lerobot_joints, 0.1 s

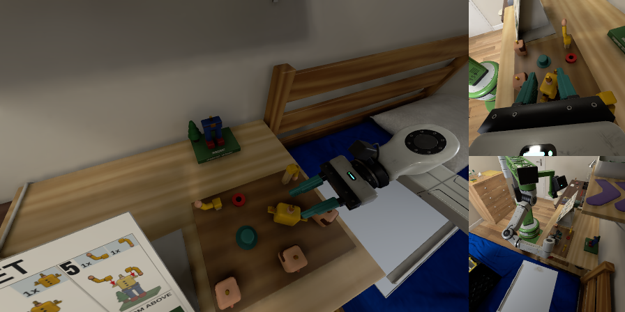R joints 55 68 -94 98 -54 83 -86, 681 124 114, -50 68 -53, 81 59 0, 40. Torso joints 339. Base. Head 20 53. Camera 512 220 452, 57 21 -80, 34 -94 0
{"j1.pos": 54.8, "j2.pos": 68.1, "j3.pos": -94.4, "j4.pos": 98.4, "j5.pos": -54.4, "j6.pos": 82.5, "j7.pos": -86.3, "grip.pos": 42, "t1.pos": 339.0, "forward.pos": 0.0, "left.pos": 0.0, "turn_left.pos": 0.0, "pan.pos": 19.8, "tilt.pos": 52.8}

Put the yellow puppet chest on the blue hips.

{"j1.pos": 54.7, "j2.pos": 66.7, "j3.pos": -95.6, "j4.pos": 98.3, "j5.pos": -56.0, "j6.pos": 81.7, "j7.pos": -87.1, "grip.pos": 42, "t1.pos": 339.0, "forward.pos": 0.2, "left.pos": 0.1, "turn_left.pos": 0.0, "pan.pos": 19.7, "tilt.pos": 52.7}
